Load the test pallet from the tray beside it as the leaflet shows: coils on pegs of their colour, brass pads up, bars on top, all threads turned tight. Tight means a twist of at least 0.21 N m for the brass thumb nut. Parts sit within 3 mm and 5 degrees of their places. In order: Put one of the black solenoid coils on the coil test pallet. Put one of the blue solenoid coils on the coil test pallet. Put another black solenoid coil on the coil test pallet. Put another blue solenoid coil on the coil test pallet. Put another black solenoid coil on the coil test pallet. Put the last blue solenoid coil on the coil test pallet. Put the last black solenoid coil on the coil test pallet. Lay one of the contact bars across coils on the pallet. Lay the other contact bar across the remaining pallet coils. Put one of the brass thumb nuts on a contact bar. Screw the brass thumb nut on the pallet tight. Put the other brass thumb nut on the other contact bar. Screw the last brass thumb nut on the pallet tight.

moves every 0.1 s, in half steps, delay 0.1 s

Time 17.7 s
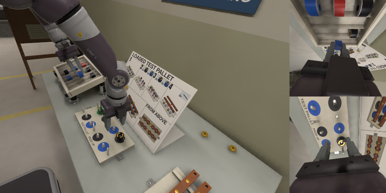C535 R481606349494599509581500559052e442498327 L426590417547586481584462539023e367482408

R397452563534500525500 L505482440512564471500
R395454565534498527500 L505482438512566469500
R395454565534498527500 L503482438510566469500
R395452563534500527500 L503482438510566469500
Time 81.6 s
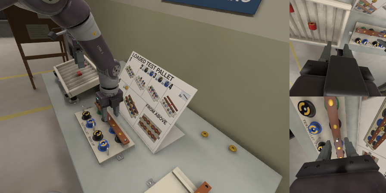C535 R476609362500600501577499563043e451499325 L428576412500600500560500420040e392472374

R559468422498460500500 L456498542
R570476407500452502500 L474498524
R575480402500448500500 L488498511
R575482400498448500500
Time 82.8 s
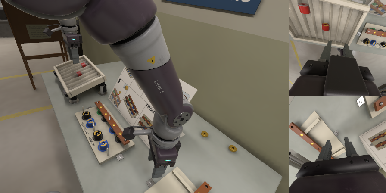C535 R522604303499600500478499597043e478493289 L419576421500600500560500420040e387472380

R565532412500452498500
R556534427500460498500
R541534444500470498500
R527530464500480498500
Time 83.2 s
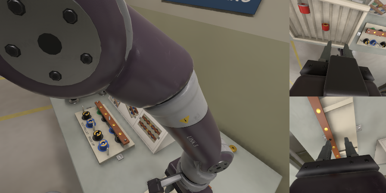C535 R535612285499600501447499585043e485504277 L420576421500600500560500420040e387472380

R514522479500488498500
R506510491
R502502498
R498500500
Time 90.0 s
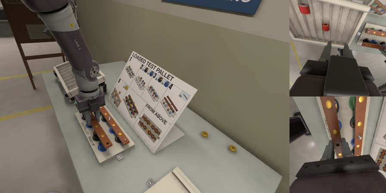C535 R460610353501600500580499560026e443491324 L419576421500600500560500420040e387472380

R500504498
R500506498
R500508498
R500510498
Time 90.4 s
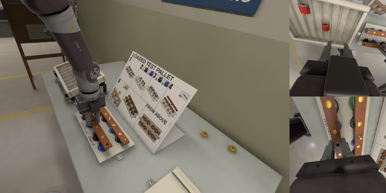C535 R460611353500600501580500559026e444492324 L419576421500600500560500420040e387472380

R500510498
R500508498
R500508498
R500508498
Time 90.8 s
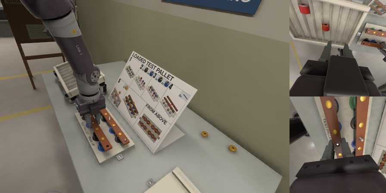C535 R460614353500600501580500559026e444494325 L419576421500600500560500420040e387472380

R500508498
R500510498
R500510498
R499508496
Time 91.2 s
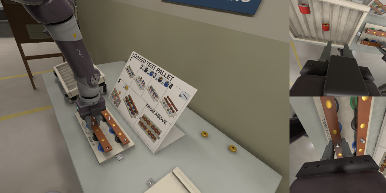C535 R460616353500600501580500560026e445496325 L419576421500600500560500420040e387472380

R499506496
R500504498
hold
hold
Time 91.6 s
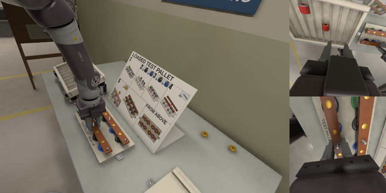C535 R460618353500600501580499559026e445498326 L419576421500600500560500420040e387472380

hold
R500498498
hold
hold
hold
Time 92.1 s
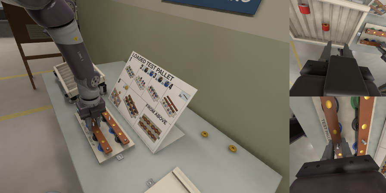C535 R460618353500600501580499559026e445497326 L419576421500600500560500420040e387472380

hold
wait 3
R500498498500500500520
hold
hold
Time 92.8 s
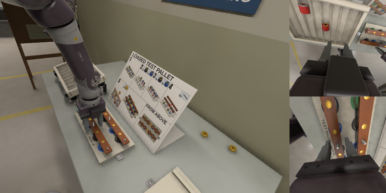C535 R460618353500600501580500559046e445498326 L419576421500600500560500420040e387472380

hold
R499496496 L495498497
R499486496 L478492501
R501472496500498500500 L454486504
R506450491500492500500 L420480507
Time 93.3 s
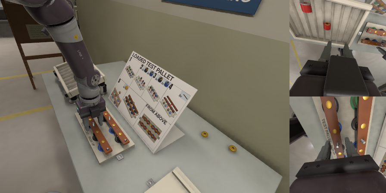C535 R460617353500600501580499559046e445496325 L417575422500600500560500420040e386471380

R517432484500480500500 L394472512
R536428470500458500500 L384470513500500502500
R555428453500436500500 L382470513
R571428442500420500500 L384470513
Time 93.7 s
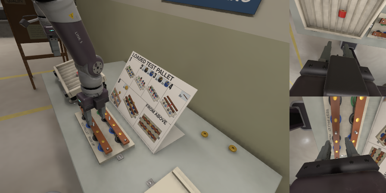C535 R466602348500600501564499577046e446486319 L393569425501600500560499420040e374465378

R579430438498412500500 L394472512
R582430435498408500500 L408476511
R576434437498412500500 L430482507
R567440443498422498500 L454488504
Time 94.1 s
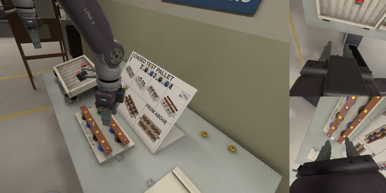C535 R483587335499600502503498600046e452475306 L372564428501600500560499420040e363461377

R557450453498434498500 L474492502
R543462464498452500500
R529476475498468500500
R514488487498484500500
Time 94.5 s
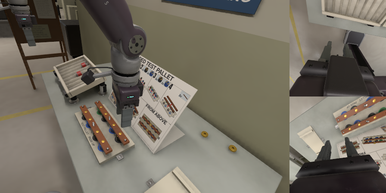C535 R494577327499600501460499592046e455470297 L367563428500600500560500420040e360460376

R505496495500494500500
R500498498
hold
hold
hold
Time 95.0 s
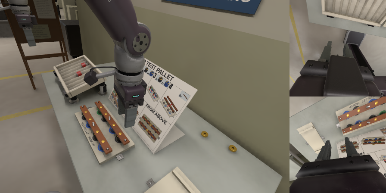C535 R495576326499600501456499590046e456469296 L367563428500600500560500420040e360460376

hold
hold
L499498496
hold
R499498496
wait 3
B505497500
B513492500
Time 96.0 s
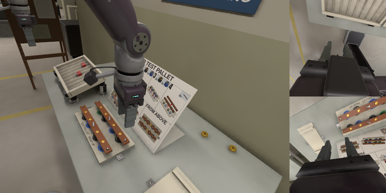C535 R495576326499600500456499590046e456469296 L367563428500600500560500420040e360460376

B522486500
B530481500
B537477501
B543473501
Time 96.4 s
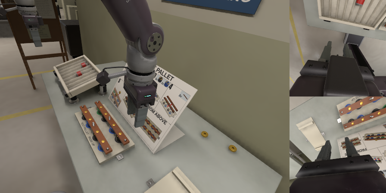C535 R505576326500600501456499590046e466469297 L377563429500600500560500420040e371460377

B549469500
B553467500
B556465501
B556465501
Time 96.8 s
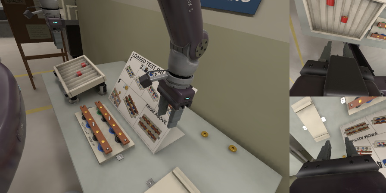C535 R530576329499600500456499590046e491469299 L402563431500600500560500420040e395460379

B557464500
B555465500
B553467501
B549470501
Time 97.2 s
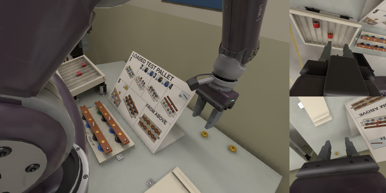C535 R559576331499600500456499590046e520469301 L431563433500600500560500420040e424460381

R496496499500500498500 B543473500
R496498499 B536477500
B530481500
B522486500
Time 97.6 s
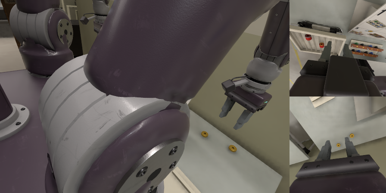C535 R582576333499600500455500589046e542469303 L454563435500600500560500420040e446460383

B513492500
hold
hold
hold
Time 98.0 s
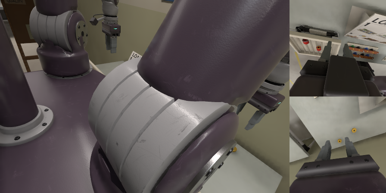C535 R590576334499600500455500589046e549469304 L462563435500600500560500420040e454460383

hold
hold
hold
hold
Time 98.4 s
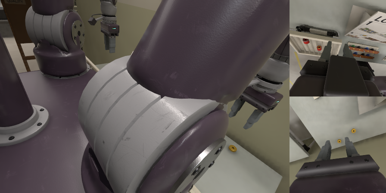C535 R589576334500600500455500589046e550469304 L461563436500600500560500420040e454460384

hold
R496500499
R496514511500492500500
R497534525500482500500
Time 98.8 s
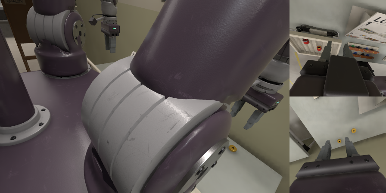C535 R589576334500600500455500590046e550469304 L461563436500600500560500420040e454460384

R497562546500470500500
R493584561502460500500
R490594568502456500500
R490594568502456498500
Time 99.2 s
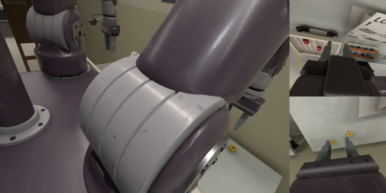C535 R588589344499600500437500578046e553480313 L461563436500600500560500420040e454460384

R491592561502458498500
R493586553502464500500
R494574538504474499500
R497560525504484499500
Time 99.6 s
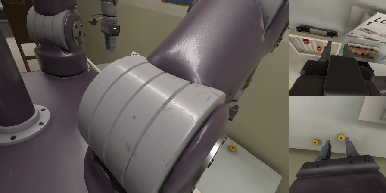C535 R586610357499600499417500555046e555500325 L461563436500600500560500420040e454460383

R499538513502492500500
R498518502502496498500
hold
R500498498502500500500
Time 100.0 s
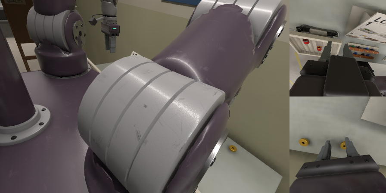C535 R586619361500600499412500548046e555509328 L461563436500600500560500420040e454460383

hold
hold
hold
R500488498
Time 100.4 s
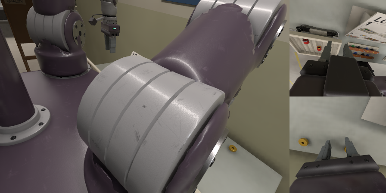C535 R586619361500600500412500548046e555509328 L461563436500600500560500420040e454460384

R498478502500498500500
R497476517500486500500
R497484533500474500500
R496502550500466500500
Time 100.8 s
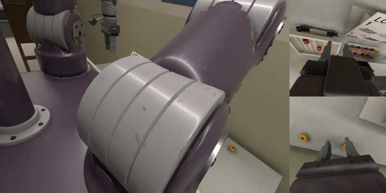C535 R586615364500600500409500542046e555507328 L461563436500600500560500420040e454460384

R496518556500462500500
R497522546502470500500
R498516531502480500500
R499506513502490500500
